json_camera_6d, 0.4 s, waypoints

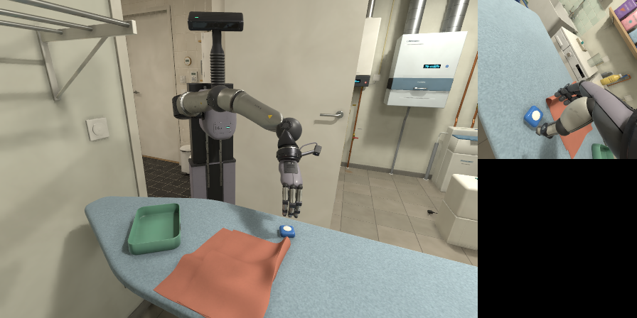R 138 120 595, -2 94 34, -9 33 -94, 61, tips 12 2 105, 18 76 106, 3 77 105, -10 77 102. Camera 1279, 1 -94 -33
{"arm": {"position": [0.138, 0.120, 0.595], "rotation": [0.996, 0.044, -0.075, -0.086, 0.335, -0.938], "gripper": 0.061, "thumb": [0.012, 0.002, 0.105], "index": [0.018, 0.076, 0.106], "middle": [0.003, 0.077, 0.105], "ring": [-0.010, 0.077, 0.102]}}

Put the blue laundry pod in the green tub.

{"arm": {"position": [0.137, 0.190, 0.616], "rotation": [0.996, 0.043, -0.075, -0.085, 0.335, -0.939], "gripper": 0.061, "thumb": [0.013, 0.002, 0.105], "index": [0.018, 0.076, 0.106], "middle": [0.003, 0.077, 0.105], "ring": [-0.011, 0.078, 0.102]}}
